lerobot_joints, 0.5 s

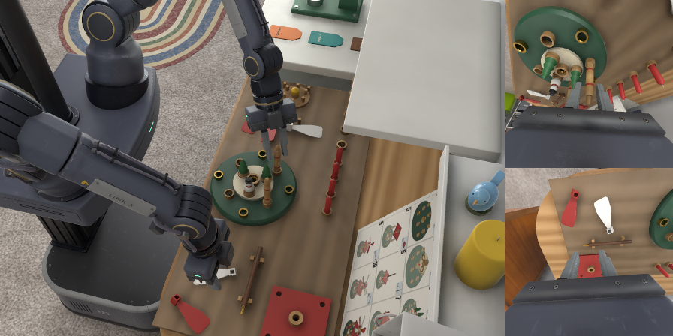R joints 15 26 4 103 -29 43 8, 473 -311 157, 14 0 -99, 0 100 0, 37. L joints 2 44 15 105 -23 19 -34, 508 42 112, 24 -41 -88, 87 50 1, 28. Torso joints 452. Base. Camera 672 -711 1106, -17 56 -81, 97 25 -3
{"right_j1.pos": 14.6, "right_j2.pos": 25.6, "right_j3.pos": 4.1, "right_j4.pos": 103.4, "right_j5.pos": -29.4, "right_j6.pos": 42.7, "right_j7.pos": 8.1, "right_grip.pos": 34, "left_j1.pos": 1.5, "left_j2.pos": 44.1, "left_j3.pos": 14.6, "left_j4.pos": 104.6, "left_j5.pos": -23.2, "left_j6.pos": 18.8, "left_j7.pos": -34.0, "left_grip.pos": 25, "t1.pos": 451.8, "forward.pos": 0.0, "left.pos": 0.0, "turn_left.pos": 0.0}

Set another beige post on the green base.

{"right_j1.pos": 14.6, "right_j2.pos": 25.6, "right_j3.pos": 4.1, "right_j4.pos": 103.4, "right_j5.pos": -29.4, "right_j6.pos": 42.7, "right_j7.pos": 8.2, "right_grip.pos": 34, "left_j1.pos": 2.2, "left_j2.pos": 38.1, "left_j3.pos": 17.4, "left_j4.pos": 103.2, "left_j5.pos": -20.7, "left_j6.pos": 26.3, "left_j7.pos": -33.8, "left_grip.pos": 25, "t1.pos": 451.8, "forward.pos": -0.1, "left.pos": 0.0, "turn_left.pos": 0.0}
